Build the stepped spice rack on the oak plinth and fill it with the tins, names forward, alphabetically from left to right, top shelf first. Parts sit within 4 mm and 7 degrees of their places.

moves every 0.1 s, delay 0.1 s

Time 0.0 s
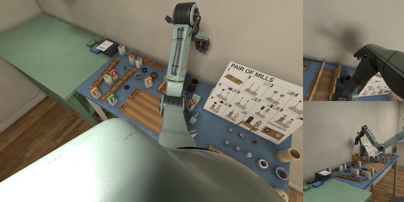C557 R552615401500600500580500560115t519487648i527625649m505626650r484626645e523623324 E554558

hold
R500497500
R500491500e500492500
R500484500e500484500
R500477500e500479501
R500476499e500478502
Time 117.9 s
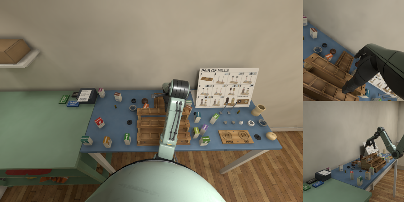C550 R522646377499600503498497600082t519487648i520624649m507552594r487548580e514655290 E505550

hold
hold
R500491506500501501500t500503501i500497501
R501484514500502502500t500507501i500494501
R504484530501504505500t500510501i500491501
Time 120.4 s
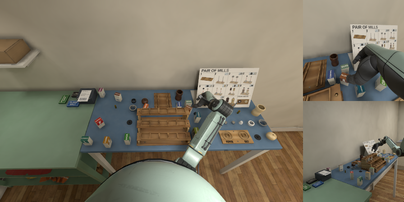C550 R575674392461586532557495582031t519521649i520591650m508552590r487549580e532654282 E505550

R500529499
R500514499
hold
hold
hold
hold
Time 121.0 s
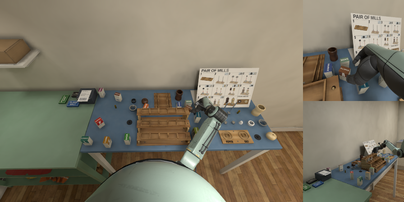C550 R575682392461586532557495582031t519521649i520591650m508552590r487549580e531655280 E505550

R496504504t500504500i500496500
R492509506t500508500i500493500
R490511507t500511500i500490500
R490512506t500510500i500494500
R492511505t500504500i501494500
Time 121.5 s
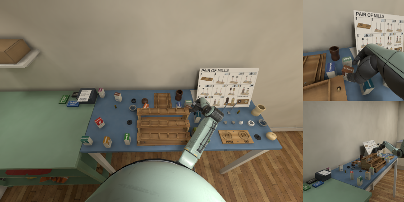C550 R572686394461586532557495582018t519530649i520582650m508552590r487549580e530655281 E505550

R495509503t500503500i501496500
R498506502t500506498i501491498m500500499r500500499
R499504501t501515495i502484495m500499496r500500496
R499502500t502519494i503480494
Rt502517495i503483495m500500496r500500496
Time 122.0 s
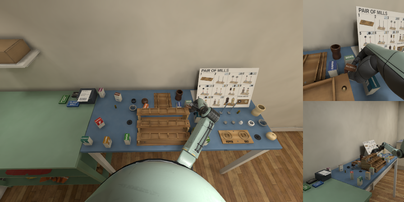C550 R570689396461586532557494582012t520534648i521577650m508552587r487549577e528656281 E505550

Rt502519495i503482494m500500496r500500497
Rm500500496r500500497
R500500500t502518495m500500496r500500497
R500497500m500500496r500500497
R500484500m500500496r500501497
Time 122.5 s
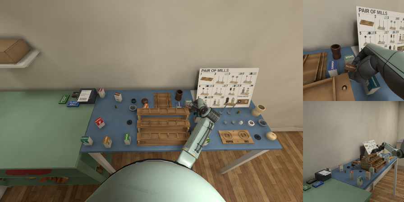C550 R569689396461586532557495582012t520534648i521577650m509552581r487549573e528656281 E505550

R500469501t502518495i502483495m500500496r500501497
R500457500
R500449500t502517495m500501498r499501498
R498446500
R494449500499498500500t502516496i503484496m500502499r499501498
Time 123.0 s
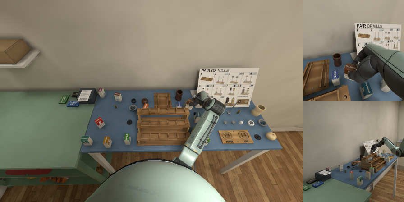C550 R569665395462586533557494582012t520534648i521577650m509553576r486550568e531653285 E505550

R481458500500492500500
R466468499500486500500
R455479497500485501500t502514496i502486495r500501500
R449487495500486501500t501512497i501487496
R447493493500488500500t501511498i501489497
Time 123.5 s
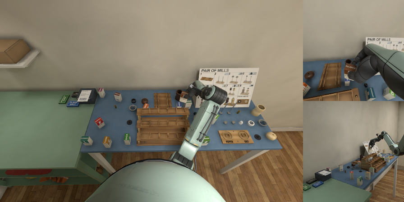C550 R553650394457587525541494591013t520534648i521577650m509554576r486551567e531651289 E505550

R448494491500489500500t502514497i502487497
R448495489500489501500t502515496i502486496
R448496488499489501500t502514496i502486496
R448496488499489501500t501512497i501488497
R448496486500490501500t501511497i501489497
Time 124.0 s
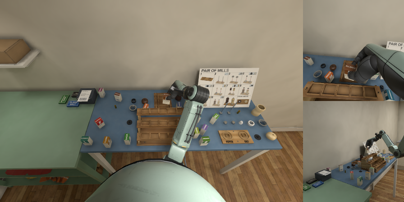C550 R521647387453587514519494598013t520534648i521578650m509554576r486552567e520655287 E505550

R448495484500489501500
R450496483500489501500t502510497
R456499484500489501500i502490497
R463504486499489501500i502489497
R478510491t501514497i502487497
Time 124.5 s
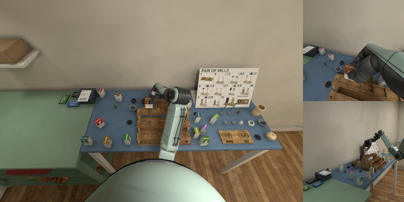C550 R497646378450587506502494600013t520533648i521577650m509554576r486552567e514658283 E505550

R492515497500498501500t501518495i502484495
R499511499t501519495i502483495
Rt502517496
Rt502515496i502485495
Ri502486496
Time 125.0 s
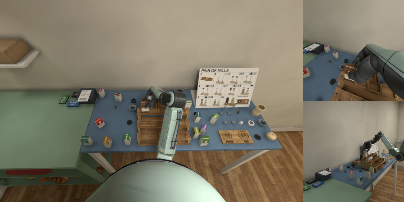C550 R493650376450586504498494600013t519534648i521577650m509554576r486552567e511659279 E505550

Rt502513496i502487496
Rt502513497
R500500500
R500502500t502515496i502486496
R500504500500501501500t502516496
R501505500
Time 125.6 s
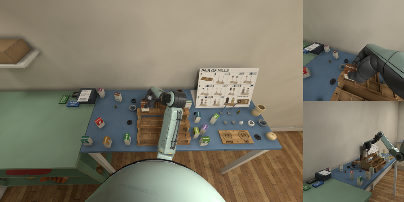C550 R493651376450586504498495600013t520533648i521577650m509554576r486552567e511659279 E505550

R501505500
R500505500
R500505500
R500505500
R500505500
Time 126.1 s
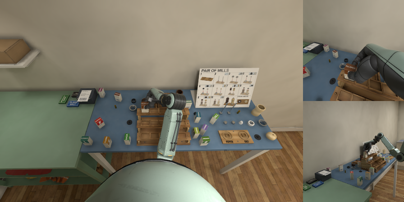C550 R493654376449586504499495600013t520534648i521577650m509554576r486552567e511660277 E505550

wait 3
Rt501508498i501493498
Rt499500500i500499500
Rt500499500i500501500
Rt500499500
Rt500499500i500501500
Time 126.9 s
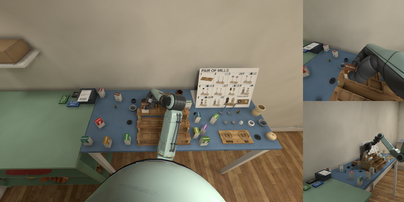C550 R493655376449586504499494600016t520532648i520579650m509554576r486552567e511660276 E505550

Rt500499500
Rt500495500i499505500m500500501r500500501
Rt500492500i499509500m500499506r500498505
Rt500491500i499510500m500499507r500499506
Rm499500507r500499506
Rm499500507r501499506
Rm500499506r501499505
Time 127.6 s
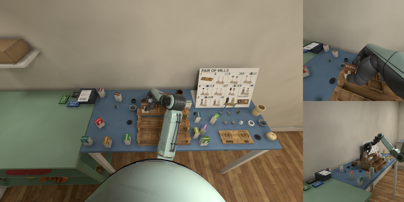C550 R493655376449586504499495600030t519523648i519590650m508553583r486550573e511660276 E505550

Rr500498504
Rm500500502r500499503
hold
R500499500m500500501
Rm500500501
R500498500
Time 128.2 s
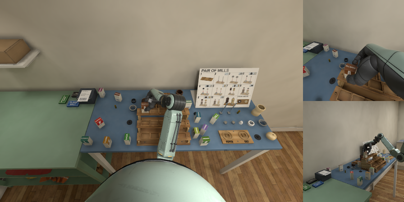C550 R493655376449586504499494600031t519522648i519591650m508552589r487548580e511660276 E505550

R500492499
R500481499
R498477499500497498500
R495482497502492496500
R493489494503488494500
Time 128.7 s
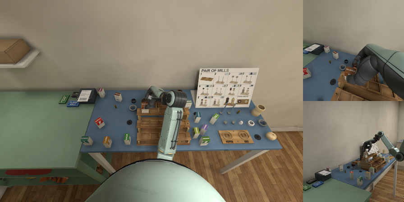C550 R493648376450586503497494600031t519521648i519591650m508552589r487548580e512659281 E505550

R491493492504486493500
R489496490505485492500
R488497489505484493500
R488499488505484493500
R487501486506484493500
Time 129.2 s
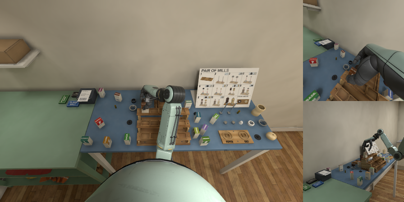C550 R488645371462592499470488595031t519521648i519591650m508552589r487548580e511657284 E505550

R486504485506484494500
R485506484506484494500
R485508483506484494500
R485509482506484495500
R484511482507484496500
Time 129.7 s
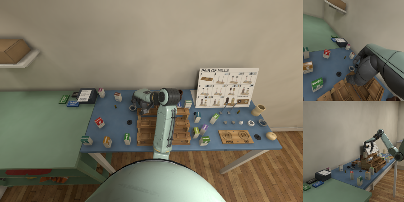C550 R480648361475597502438483577031t519521648i519591650m508552589r487548580e508659280 E505550

R484514482507484495500
R485515482507484495500
R486516482507484496500
R486518483507484496500
R487519483507484496500
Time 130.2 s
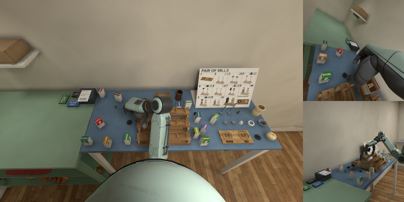C550 R472656352482598509416480551031t519521648i519591650m508552590r487548580e505663269 E505550

R487520484507484497500
R488521485508484497500
R490521486508484497500
R492521487508484498500
R493523489508484499500
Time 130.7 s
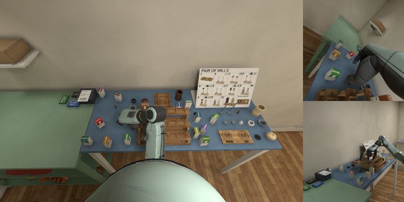C550 R466668343485597519404481519031t519521648i519591650m508552590r487548580e503664259 E505550

R494525491507485499500
R496525493505488499500
R498524496503494500500
R499518499
R500508500500500500500
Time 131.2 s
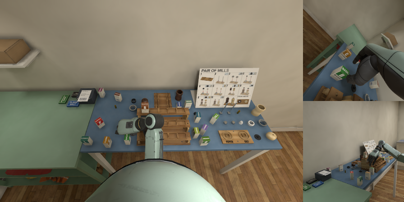C550 R463681340481595526402481497031t519521648i519591650m508552590r487548580e503665252 E505550

hold
R500499500
hold
hold
hold
R500508500t500503500i500496500
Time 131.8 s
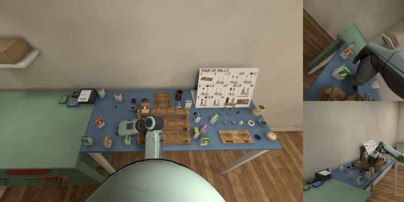C550 R463682340481595525402481497031t519521648i519591650m508552590r487548580e503665252 E505550

R500516500t500507500i501493500
R500518500t500510500i501490500
R500516500t500511500i501490500
R500511500t500503499i500496499r500500499
R500506500t501513497i502485496m500500497r500500497
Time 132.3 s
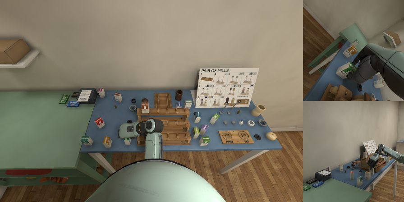C550 R463690340481595525402481497015t520532648i520580650m508552590r487548580e503665249 E505550

R500503500t502525492i504474491m500499496r500500496
Rt503532489i505469488
Rm500500496r500500497
Rt504531489i506470488m500500496r500500497
Rm500500496r500500497
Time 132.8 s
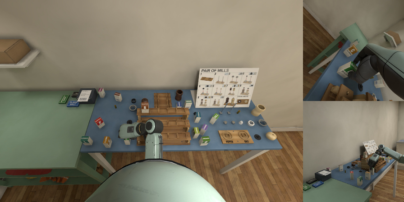C550 R463691340481595526402481498011t519535648i522577649m508552584r487549574e503665249 E505550

Rt504529490i504471489m500500496r500501497
R500500499t505526491i494474490m500500496r500501497
R501497500t509523493i494477492m500500496r500501497
R501484500t509522493i501479493m500501497r500501497
R502470500500501501500t506519494i503482494m500501498r500501497
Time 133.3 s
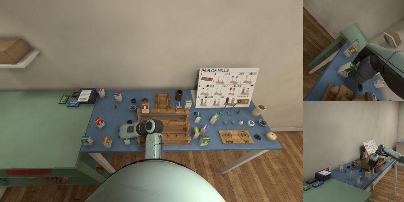C550 R464689340481595525402481498011t520534648i521577649m508552578r487550570e503665249 E505550

R509459502500505501500t502517495i502485495m500502498r500501498
R516453504500509501500t501514496i502487496r500502499
R521455506500513502500
R524459508500517502500t500516496i502485496
R526462510500518502500t501519495i503483495
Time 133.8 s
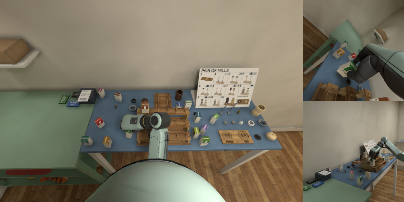C550 R473664343484594529404478517013t522534648i521577649m508554576r487552568e504665256 E505550

R526464512500518502500t501521494i503481494
R525467515501519501500t501522494i503479494
R524469516501519500500t501521494i503480494
R524470517500518500500
R522473518500518500500t502519495i503482495
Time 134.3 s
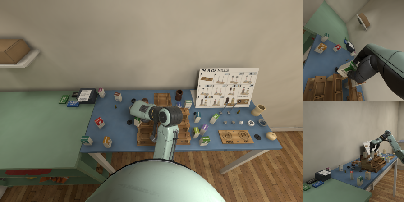C550 R487645351493594534417475549013t521534648i521577650m508554575r487552568e508663266 E505550

R520476520500518500500t501517495i502484495
R518477520500518499500t501515496i502485496
R516479519500519499500t501514496i502486496
R515482519500519499500i502487496
R512485519499518498500t500513497i502487497
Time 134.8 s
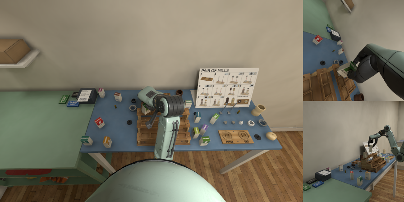C550 R497634361504594534437476574013t521534648i521578650m508554575r487552568e509660277 E505550

R511487518499518498500
R509490517499518499500t500514496
R507493516499518499500t501513497
R506496515499518499500t501512497i501489497
R504498513500519499500t501510497i501490497
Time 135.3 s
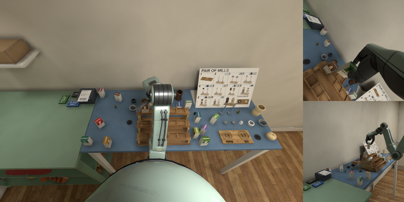C550 R503628371517595527469479593013t520534648i520578650m508554575r487552568e505655290 E505550

R503502511499518498500t501509498
R502506510499517499500i501491498
R502514507500514499500t501512497i501489497
R501522504500509499500t501514497i502488497
R500535502500504499500t501515496i502487496
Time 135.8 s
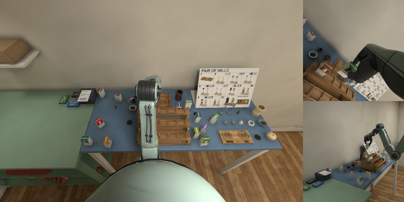C550 R505634376525595519496481598014t520533648i521577650m508554575r487552568e500656288 E505550

R500545501
R500541499500500500500t501513497i502487497
R500529499
R500515500t501515496i502486496
Rt501514497i502487497
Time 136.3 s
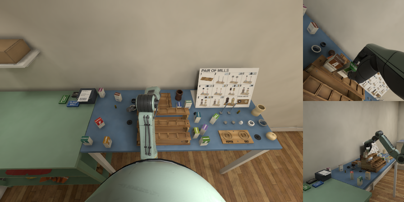C550 R505652376526595519498481598013t520534648i521577650m508554575r487552568e501661274 E505550

Rt501512497i502489497
Rt501511497
Rt501510498i501490498
Rt501509498i501492498
hold
